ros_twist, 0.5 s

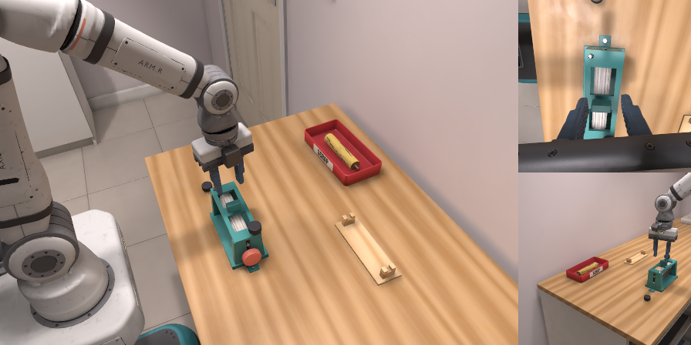R 423 25 148, 0 0 -100, 99 12 0, 41. Base. Camera 258 -594 750, 26 69 -68, 91 -41 -7

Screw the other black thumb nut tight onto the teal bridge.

twist: {linear: {x: -0.020, y: 0.173, z: -0.004}, angular: {x: -0.01, y: -0.01, z: 1.94}}
gripper: {position: 0.041}
cmd_vel: {linear: {x: 0.000, y: 0.000}, angular: {z: 0.000}}
